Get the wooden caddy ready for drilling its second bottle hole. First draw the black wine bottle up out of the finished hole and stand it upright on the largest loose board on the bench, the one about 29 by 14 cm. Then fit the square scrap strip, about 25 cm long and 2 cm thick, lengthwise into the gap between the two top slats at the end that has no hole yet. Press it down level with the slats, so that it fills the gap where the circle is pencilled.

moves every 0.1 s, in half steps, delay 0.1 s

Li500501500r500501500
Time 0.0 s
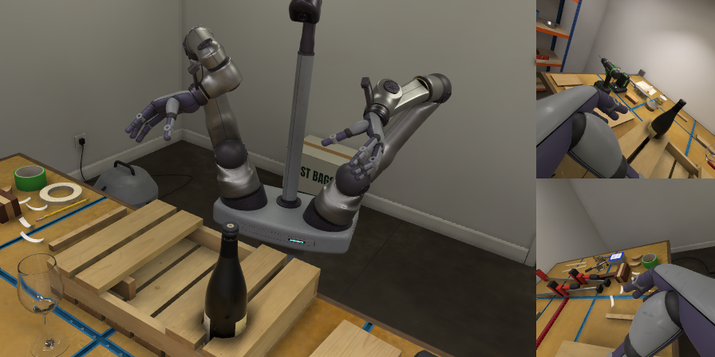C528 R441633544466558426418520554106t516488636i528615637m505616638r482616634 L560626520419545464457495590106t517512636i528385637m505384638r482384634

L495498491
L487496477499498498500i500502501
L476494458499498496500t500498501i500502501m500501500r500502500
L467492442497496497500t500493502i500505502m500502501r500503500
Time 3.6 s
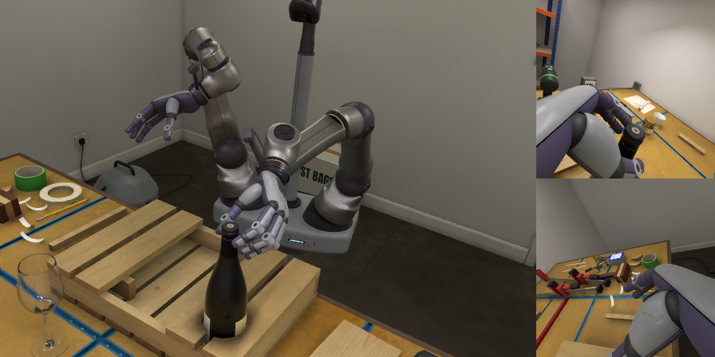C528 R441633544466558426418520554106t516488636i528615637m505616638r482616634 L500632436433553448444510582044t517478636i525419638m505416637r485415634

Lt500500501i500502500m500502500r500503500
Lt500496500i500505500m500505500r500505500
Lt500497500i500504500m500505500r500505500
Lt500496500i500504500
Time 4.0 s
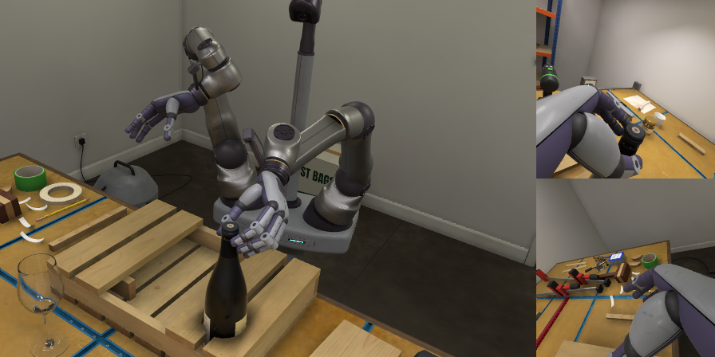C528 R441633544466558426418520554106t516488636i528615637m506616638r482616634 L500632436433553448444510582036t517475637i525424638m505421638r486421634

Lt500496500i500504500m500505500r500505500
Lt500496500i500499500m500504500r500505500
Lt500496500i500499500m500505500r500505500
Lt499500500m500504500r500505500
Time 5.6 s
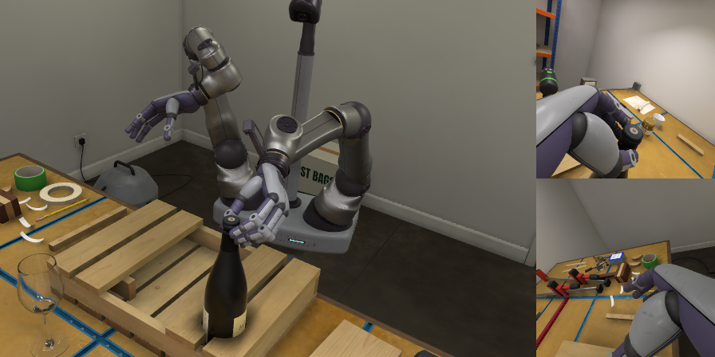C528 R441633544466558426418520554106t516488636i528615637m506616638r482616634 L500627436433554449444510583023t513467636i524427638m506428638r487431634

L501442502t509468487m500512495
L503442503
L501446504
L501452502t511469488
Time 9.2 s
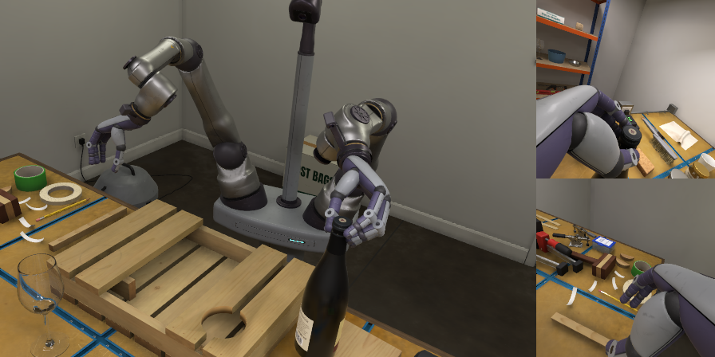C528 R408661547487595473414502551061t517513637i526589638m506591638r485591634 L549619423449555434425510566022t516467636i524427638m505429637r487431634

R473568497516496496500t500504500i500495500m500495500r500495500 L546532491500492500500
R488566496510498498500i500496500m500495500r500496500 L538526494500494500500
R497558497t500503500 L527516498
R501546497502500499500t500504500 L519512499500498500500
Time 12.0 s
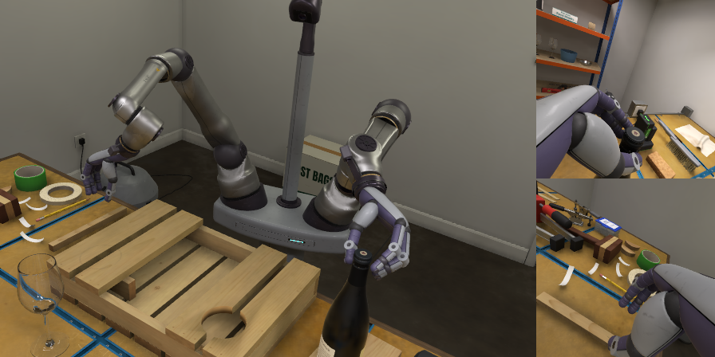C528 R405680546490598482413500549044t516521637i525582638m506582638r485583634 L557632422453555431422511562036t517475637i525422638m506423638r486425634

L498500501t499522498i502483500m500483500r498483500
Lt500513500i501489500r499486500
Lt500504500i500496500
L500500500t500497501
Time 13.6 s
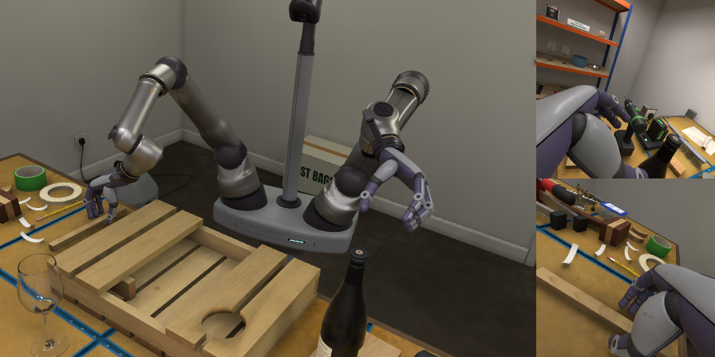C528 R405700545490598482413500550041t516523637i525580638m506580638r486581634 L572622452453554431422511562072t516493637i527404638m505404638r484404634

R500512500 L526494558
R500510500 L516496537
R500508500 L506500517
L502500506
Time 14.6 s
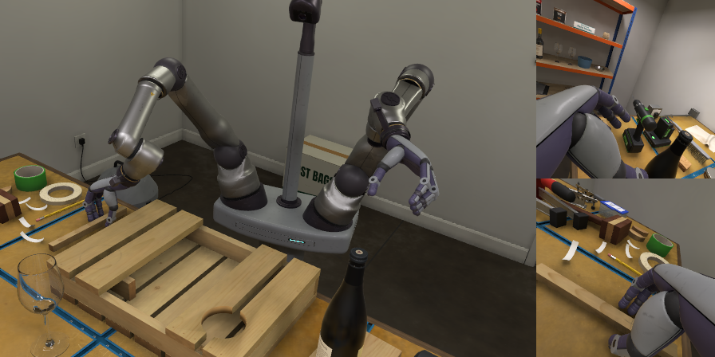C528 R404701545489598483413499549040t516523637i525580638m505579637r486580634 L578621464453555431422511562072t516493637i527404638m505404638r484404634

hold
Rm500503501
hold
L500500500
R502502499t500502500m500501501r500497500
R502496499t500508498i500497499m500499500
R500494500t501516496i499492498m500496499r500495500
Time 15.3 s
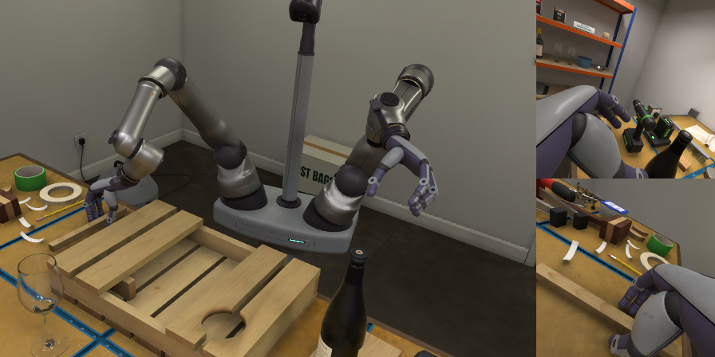C528 R404701545490598482413500549040t517524637i525580638m506580637r486580634 L577622464453555431422511562072t516493637i527404638m506404638r484404634

Rt502525493i499485497m500492498r500496500
Rt503529490i499483496m500490497
Rt499489503i500506502m500499501r500496500
Rt499491503i500502501m500503501
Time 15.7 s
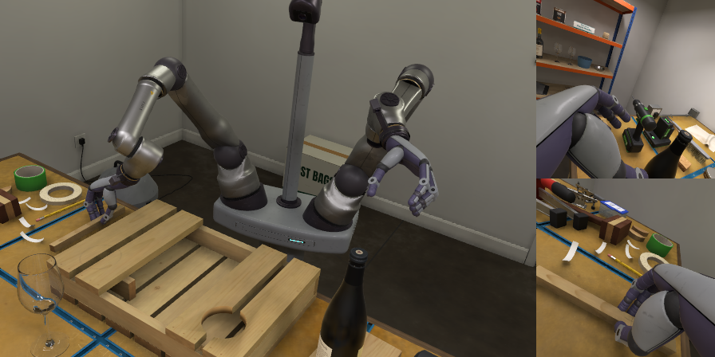C528 R404701545490598482413500550014t517542633i524572637m506573636r486575634 L577622464453555431422511562072t516493637i527404638m506404638r484404634

Rt501505499i500494499m500499500
Rt503524492i499485496m500493498r500498500
Rt503529488i499483494m500490497r500498500
Rt503523490i499483495r500494498
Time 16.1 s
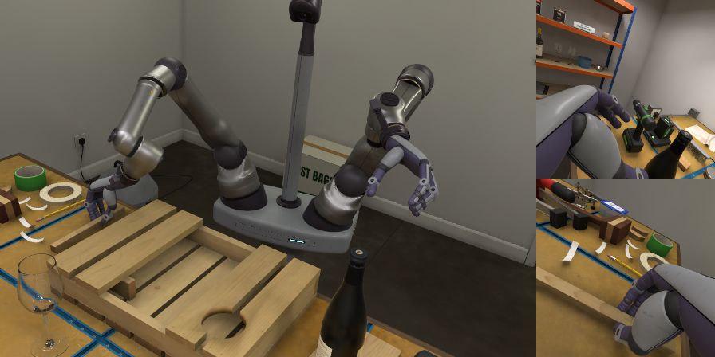C528 R404701545490598482413500550014t517541634i524571637m505572636r486572634 L577622464453555431422511562072t516493637i527404638m505404638r484404634

Rt502523490i499482494m500492498
R500490500t502524490
R500476500i499482493m500492497
R498458501t502525489
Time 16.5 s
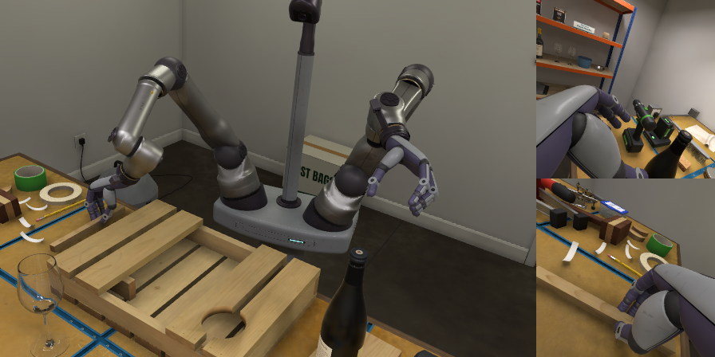C528 R404700545490598482413500549013t517541634i524570637m506571637r486570633 L577622464453555431422511562072t516493637i527404638m506404638r484404634

R496438501
R495422504
R495412504
R500414496501500502500
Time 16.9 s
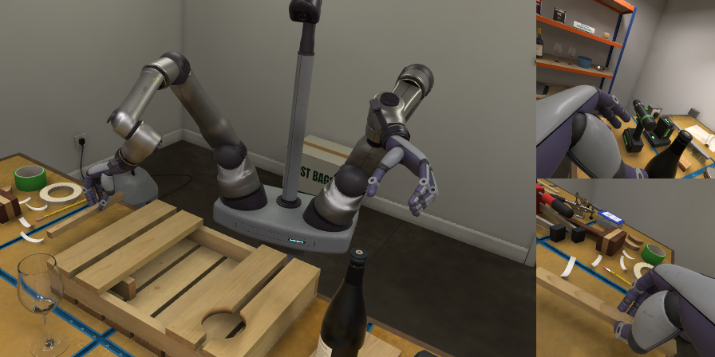C528 R404687546490598482413500549013t518541635i524570637m506570637r487570633 L577622464453555431422511562072t516493637i527404638m505404638r484404634

R512418481501500504500
R527442458504498505500
R545474434505498507500
R556496417505498509500
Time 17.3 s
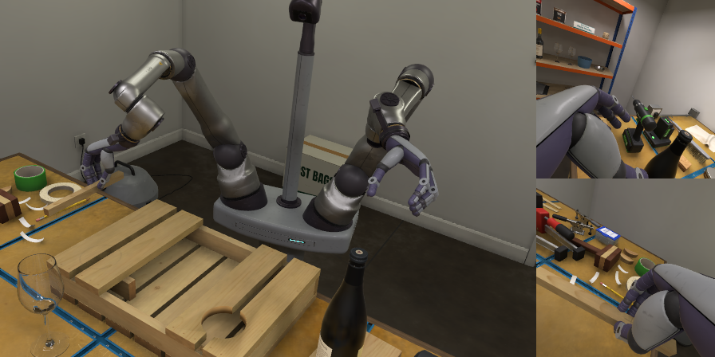C528 R406670542488598483413498549013t517541635i524570637m506570637r487570633 L577621464453555431422511562072t516493637i527404638m505404638r484404634

R560502415504500509500
R560504415504500509500
R562504415505498509500
R559506418505498509500
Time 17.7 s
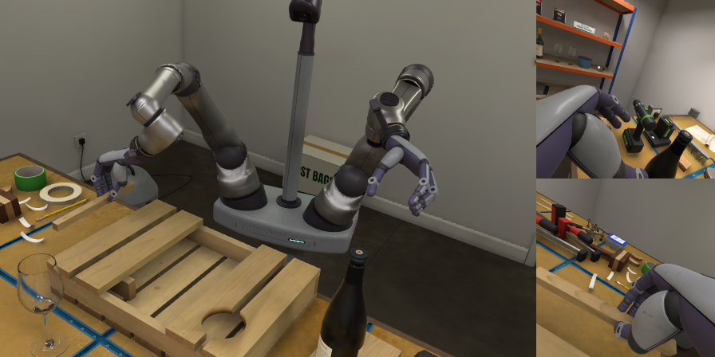C528 R418670523482598487413490548013t517541635i524570637m506570637r487570633 L577622464453555431422511562072t516493637i527404638m505404638r484404634

R556508421504498509500
R550512428503498507500
R541516439
R534520453
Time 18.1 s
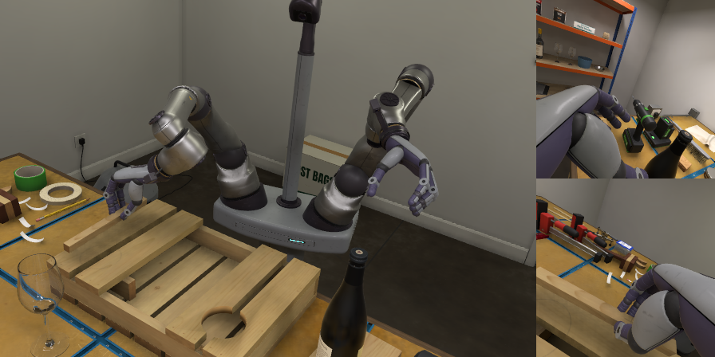C528 R431672505476597491413483546013t517541635i524570637m505570637r487570633 L577622464453555431422511562072t516493637i527404638m506404638r484404634

R521516466
R514510480
R505504492i499482494r500497499
hold
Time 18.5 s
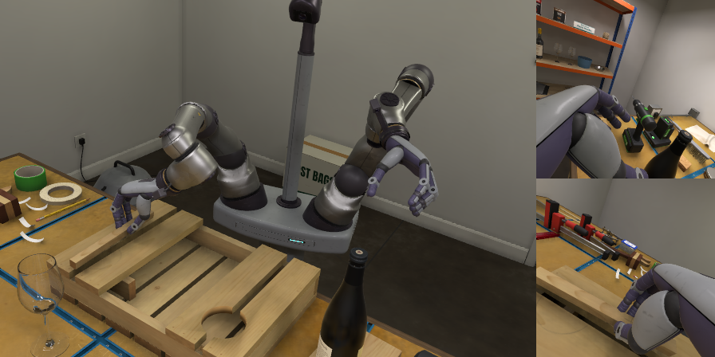C528 R435675499476597491413483546013t517541635i524570637m505570637r487570633 L577622464453555431422511562072t516493637i527404638m505404638r484404634

hold
hold
R499508498500504504500
R499514496498506507500
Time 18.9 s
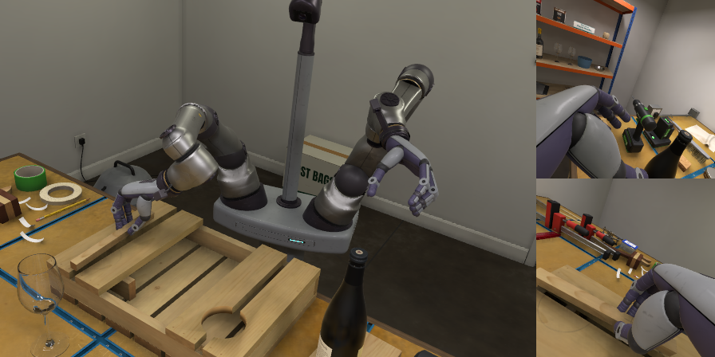C528 R435675498476597491413483546013t517541635i524570637m505570637r487570633 L577622464453555431422511562072t516493637i527404638m505404638r484404634

R500516496498504505500
R501514497
R501512497500502500500
R503508497
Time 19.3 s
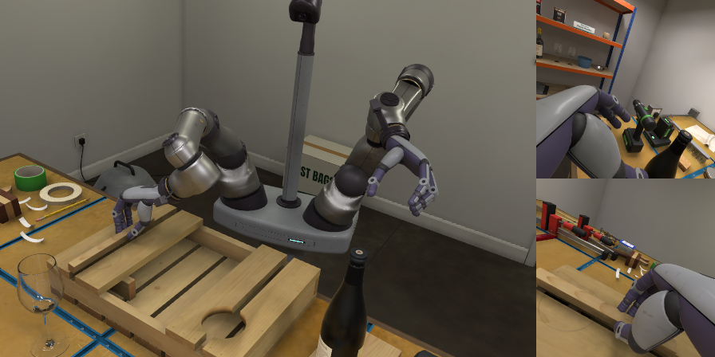C528 R435678497473596490415481549013t517541635i524570637m506570637r487570633 L577622464453555431422511562072t516493637i527404638m506404638r484404634

R505504496
R506502498
R504502499499500498500
R502502499496500495500
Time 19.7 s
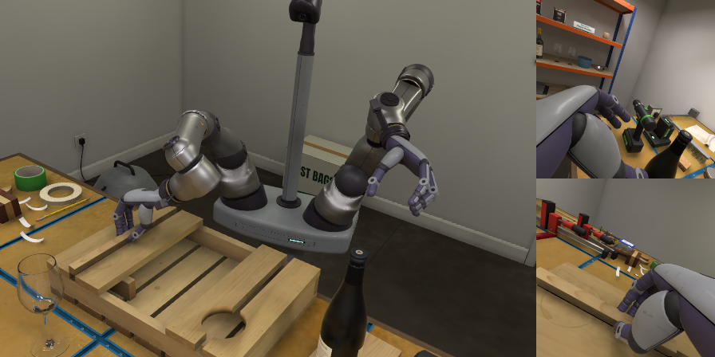C528 R436679497473596491415481550013t517541635i524570637m505570637r487570633 L577622464453555431422511562072t516493637i527404638m506404638r484404634

R498502501495500491500
R496502501493500488500
R497500503491500486500
R497500503491500486500
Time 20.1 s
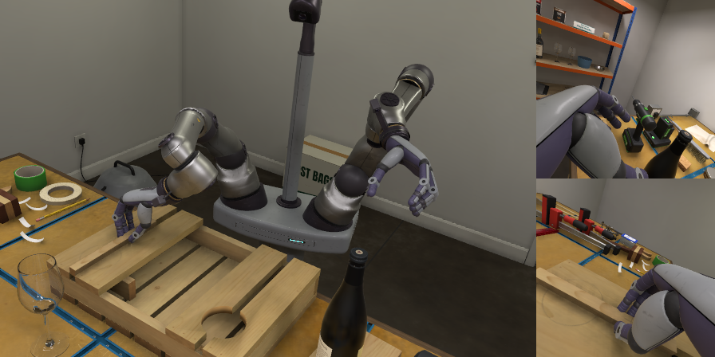C528 R436679497478597487415487550013t517541635i524570637m505570637r487570633 L577622464453555431422511562072t516493637i527404638m506404638r484404634

R497500503493500488500
R496502501496500491500
R496504501t501525489m500492497r500498500
R498504501
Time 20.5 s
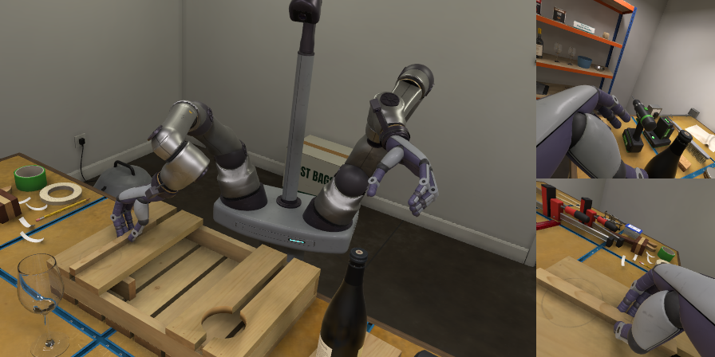C528 R436679497487597482414498551013t517541635i524570637m506570636r487570633 L578622464453555431422511562072t516493637i527404638m506404638r484404634

hold
L500500500
Rt500519492i499486495m500494498r500499500
Rt500507498i500495499m500498500
R498502501t500499500i500501500m500501500r500501500
Rt500499500i500502500m500502500r500502500
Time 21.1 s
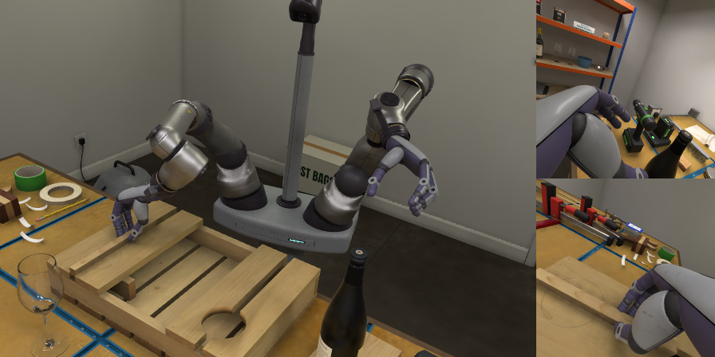C528 R436679497487597482414498551014t517540635i524570637m506570637r487569633 L578622464453555431422511562072t516493637i527404638m506404638r484404634

R500500500t500499500i500502500m500503500r500503500
Ri500502500
R500496500i500501500
R498486501t500500499r500501500
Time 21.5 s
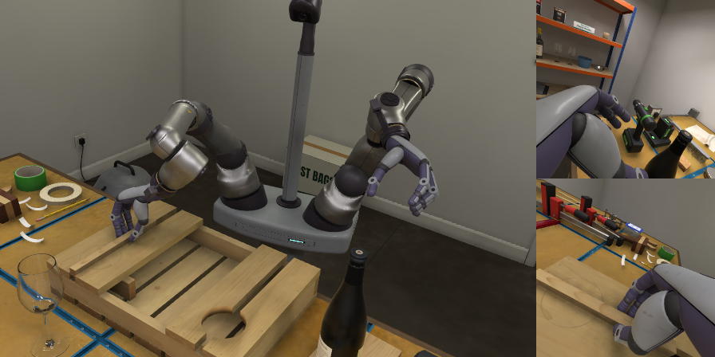C528 R436679497487597482414498551019t517538635i524573638m505572637r486572633 L578622464453555431422511562072t516493637i527404638m506404638r484404634

R500474500t499498501i500499500m500500501r500500501
R500472500t499499501i500497500m500497501r500497501
R499476498t499499502
R498486494501494502500t500502501i500497501m500496501r500495500
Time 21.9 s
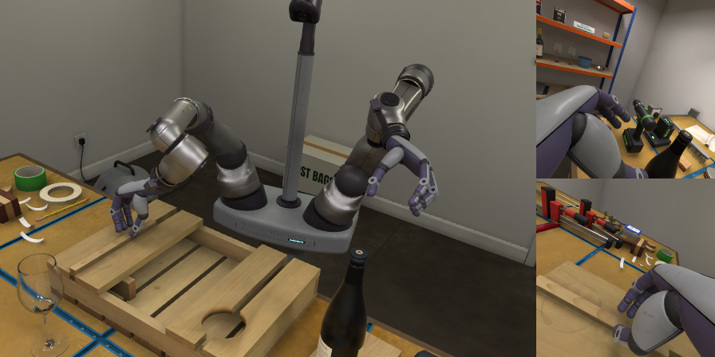C528 R436675497487597482414498551020t517536636i524572637m505572637r486572634 L578622464453555431422511562072t516493637i527404638m505404638r484404634

R498496488501490502500t500503500i500497500m500495500r500495500
R493500481500484504500t500505500i500496500m500495500r500495500
R488500475500478504500t500504500i500495500m500494500r500495500
R489498470502472506500t500504500i500496500m500495500r500495500
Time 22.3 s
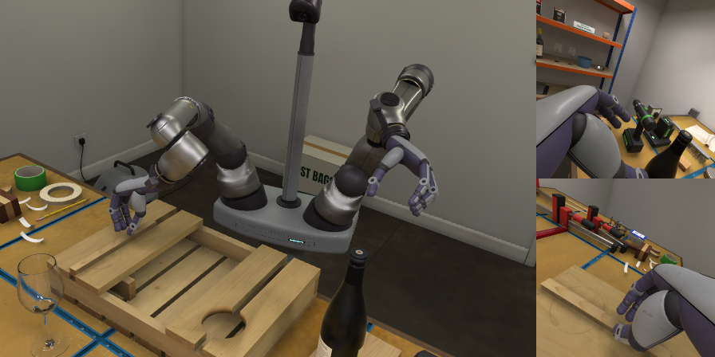C528 R435673495486597481410496544012t517539637i524568638m506566638r487565634 L578622464453555431422511562072t516493637i527404638m505404638r484404634

R487500464502468506500t500504500i500495500m500495500r500495500
R487500464500468506500t500504500i500495500m500495500r500495500
R485500465500468506500t500504500i500495500m500495500r500496500
R487500464501466508500t500503500i500495500m500496500
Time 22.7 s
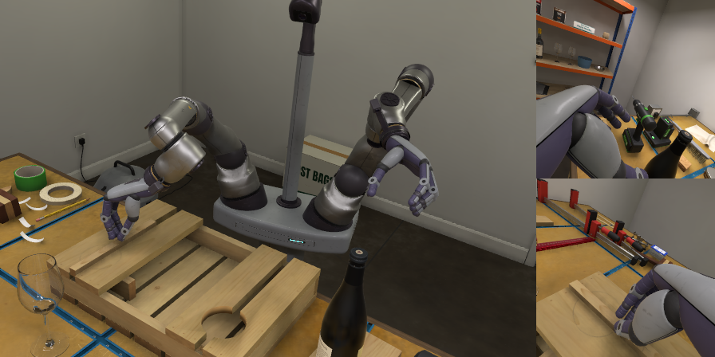C528 R432673488487597479403492523000t517544637i523562638m505560638r488559634 L578622464453555431422511562072t516493637i527404638m506404638r484404634

R485502465501468508500t500503499i500498499m500499499
R486500469500472506500t501514495i499492497m500496498
R490500474500478504500t502519493i499490496m500494497
R494508483499486503500t501509497i500494498m500497499
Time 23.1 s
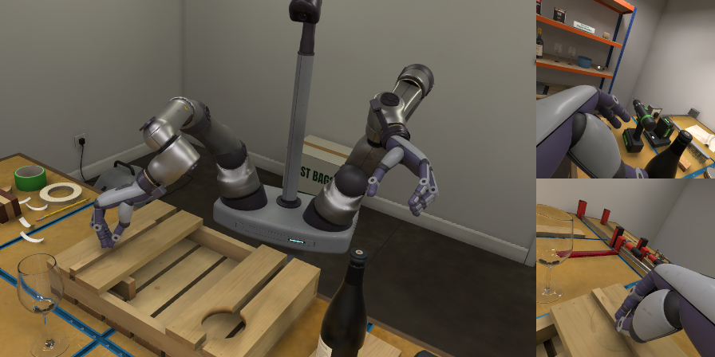C528 R428673480486597478401486500000t517547636i523558638m505557637r488557634 L578622464453555431422511562072t516493637i527404638m505404638r484404634

R496518491500492500500t500502499i500498499m500499500
R499524496500496500500t500501499
R500524500
R499524503
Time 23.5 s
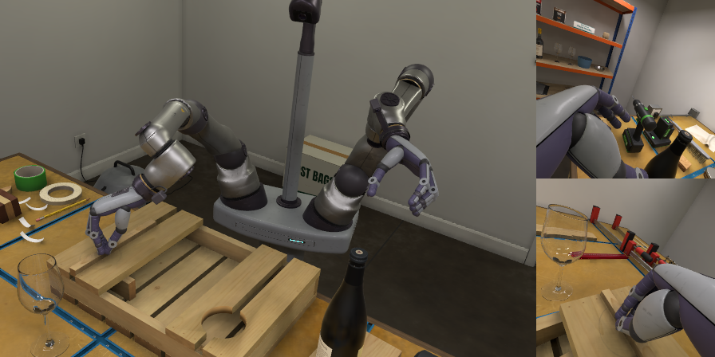C528 R428676478487596477401485492000t516547636i523559638m506556638r488557634 L578622464453555431422511562072t516493637i527404638m505404638r484404634

R501532502i500498500
R500534500
R502534499
R502542499i500498499
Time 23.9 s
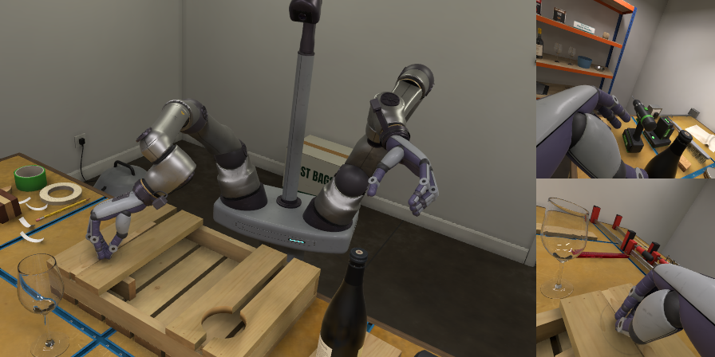C528 R427678478486596476402484492000t516546636i523558638m506554636r488555633 L578621464453555431422511562072t516493637i527404638m506404638r484404634

R502548499
R502546499t501509497i500495498m500499501
Rt502521491i499488495m500496499
R502546499t504532484i498481491m500492497
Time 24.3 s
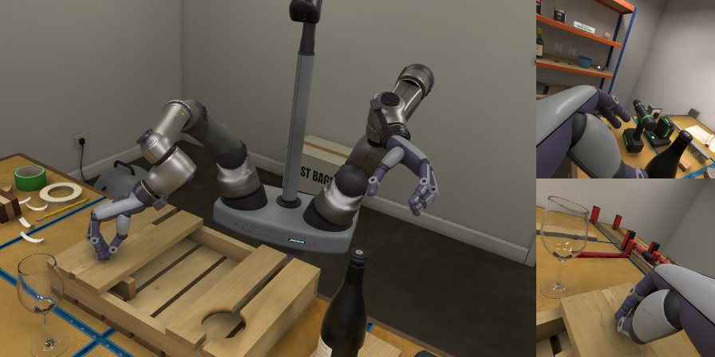C528 R427679478486596476402484492000t517547636i523558638m505554636r488555632 L578621464453555431422511562072t516493637i527404638m506404638r484404634

Rt504531484m500492497
Rt503523488i499485493m500495498
Rt501515493i499490496m500498500
R504542499t500507496i500495498m500500501
R504528499t499499499i500501500m500503503
R504510499t499498500
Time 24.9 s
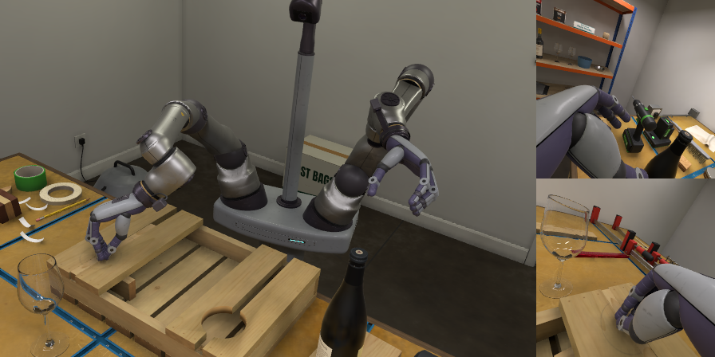C528 R427679478486596476402483492000t517548635i523559638m506553635r488554632 L578621464453555431422511562072t516493637i527404638m506404638r484404634

R504478500
R501446504m500503502
R494422524t499498500i500501500m500503501r500502500
R488424547t499494501i500503501m500506501r500505500
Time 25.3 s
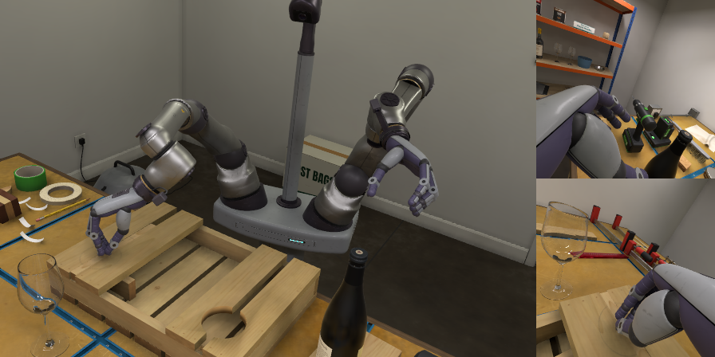C528 R428674478487596477401485492000t516546635i523560638m506556638r488556634 L578622464453555431422511562072t516493637i527404638m505404638r484404634

R485438572t499486501i501510501m500509501r499508499
R480458589t500493500i500504500m500506500r500505500
R477466597t500492500i501506499m500508499r499508500
R478470594t501498500i500502499m500504499r500504501
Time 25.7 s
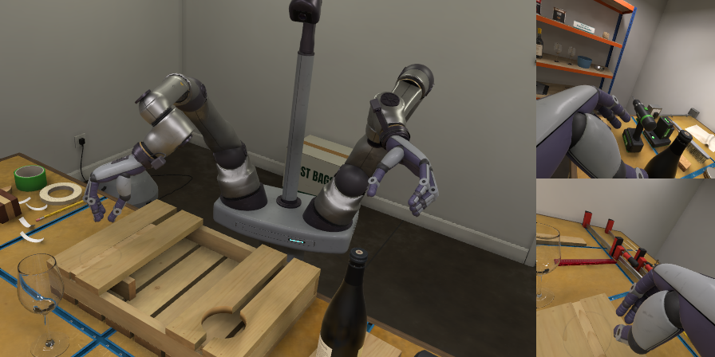C528 R424661493487596476401485492013t515536636i524567639m506564639r487563633 L578622464453555431422511562072t516493637i527404638m506404638r484404634

R481472584t501493501i501507500m500508500r499509500
R483476575t501496500i500504500m500504500r500505500
R488484552t500492500i501508500m500508500r499509500
R491490533t500492500i501508500m500508500r499508500
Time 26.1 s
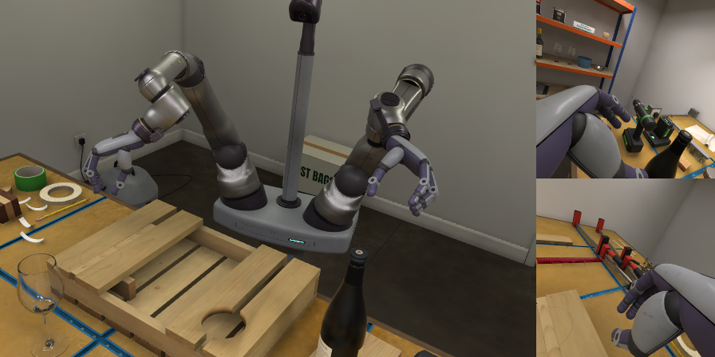C528 R420654511487596476401485492025t516531636i524572638m505572638r486572634 L578622464453555431422511562072t516493637i527404638m506404638r484404634

R497496516
hold
hold
hold
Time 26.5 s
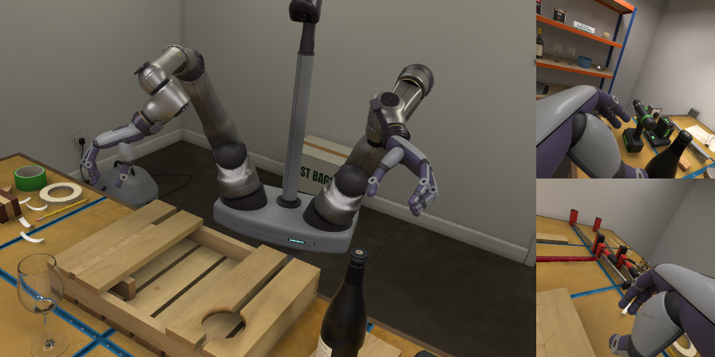C528 R420653516487596476401485492040t516523636i525580638m505580638r486580634 L578622464453555431422511562072t516493637i527404638m506404638r484404634

hold
hold
hold
hold
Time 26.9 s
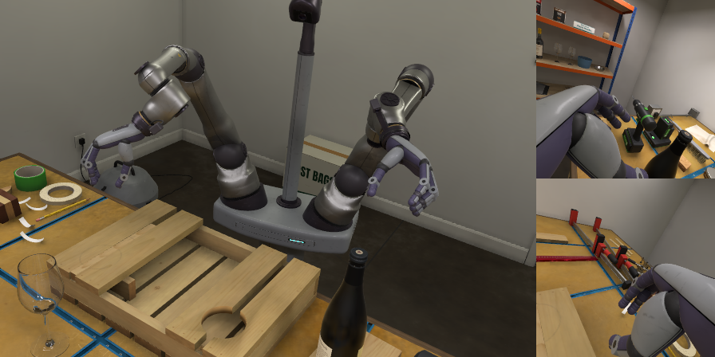C528 R420653516487596476401485492041t516523636i525580638m506580638r486580634 L578622464453555431422511562072t516493637i527404638m506404638r484404634

hold
hold
hold
hold
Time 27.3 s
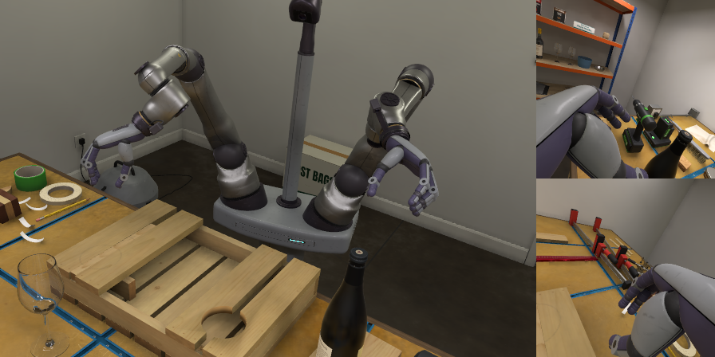C528 R420653516487596476401485492041t516523636i525580638m505580638r486580634 L578622464453555431422511562072t516493637i527404638m505404638r484404634

done
